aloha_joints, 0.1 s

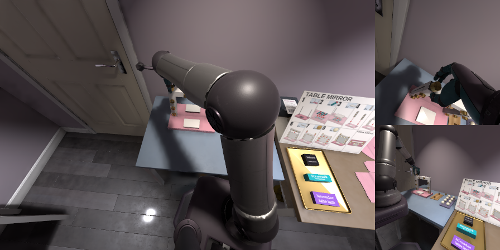R joints -58 31 -8 80 -26 43 53, 469 449 258, -1 -1 -100, 97 25 -1, 34, tips 15 22 124, 24 71 125, 6 71 125, -10 41 61, -22 40 55. Torso joints 634. Base. Camera 5 181 745, 49 19 -85, 36 -93 0
[-1.016, 0.541, -0.133, 1.391, -0.460, 0.751, 0.929, 0.35, 0.015, 0.022, 0.124, 0.024, 0.071, 0.125, 0.006, 0.071, 0.125, -0.010, 0.041, 0.061, -0.022, 0.040, 0.055, 0.634, 0.000, 0.000, 0.000]

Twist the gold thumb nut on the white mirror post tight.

[-0.649, 0.506, 0.230, 1.451, -0.241, 0.561, 0.197, 0.35, 0.015, 0.022, 0.124, 0.024, 0.071, 0.126, 0.006, 0.071, 0.125, -0.010, 0.041, 0.063, -0.021, 0.039, 0.059, 0.634, 0.000, 0.000, 0.000]
